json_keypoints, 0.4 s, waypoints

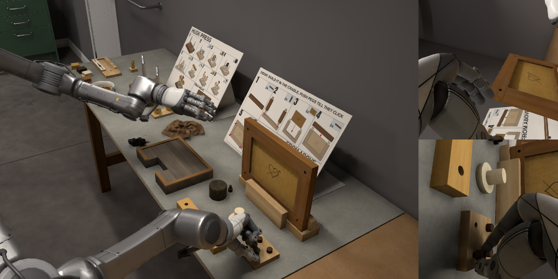R 655 -498 36, 49 -41 -77, 64 77 0, 3, tips 16 36 134, 17 63 135, 7 48 73, -11 45 64. L 742 -104 205, 73 -48 -49, 13 80 -59, 54, tips 13 -16 134, 25 -86 135, 6 -86 135, -11 -87 131. Base. Camera 212 -1024 791, 43 73 -53, 86 -51 0
{"right": {"points": [595.7, -448.8, 128.2, 647.7, -507.0, 36.3, 662.4, -489.4, 36.4], "thumb": [16.1, 36.0, 134.4], "index": [17.1, 62.7, 135.5], "middle": [6.7, 47.6, 72.9], "ring": [-10.8, 44.8, 64.1]}, "left": {"points": [655.2, -46.0, 264.3, 747.0, -74.4, 183.5, 737.8, -133.0, 227.1], "thumb": [12.9, -16.0, 133.9], "index": [25.0, -85.5, 135.4], "middle": [6.1, -86.3, 135.5], "ring": [-10.9, -86.8, 131.4]}, "base": [0.0, 0.0, 0.000]}

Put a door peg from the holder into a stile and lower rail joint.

{"right": {"points": [595.1, -448.8, 125.6, 648.1, -505.9, 33.7, 660.9, -490.5, 33.8], "thumb": [16.2, 42.5, 133.2], "index": [17.2, 57.8, 134.3], "middle": [6.7, 47.5, 72.6], "ring": [-10.8, 44.8, 64.0]}, "left": {"points": [655.4, -46.0, 264.2, 747.2, -74.2, 183.3, 738.0, -132.9, 227.0], "thumb": [13.2, -16.0, 134.0], "index": [25.0, -85.2, 135.4], "middle": [6.1, -86.1, 135.5], "ring": [-10.9, -86.6, 131.3]}, "base": [0.1, 0.1, 0.000]}
